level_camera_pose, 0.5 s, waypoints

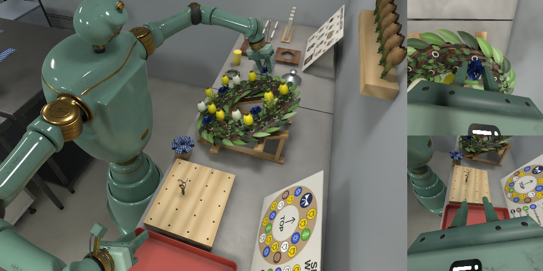R -183 717 285, 40 57 72, 90 -39 -20, 34. L 282 755 1080, 38 91 -18, 74 -42 -53, 33. Base. Camera 971, -1 75 67, 100 1 0
R454679321540557572590461480034 L570689520538591482574458447033 B500500500

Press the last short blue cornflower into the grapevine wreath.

L572692519538591482574458447031
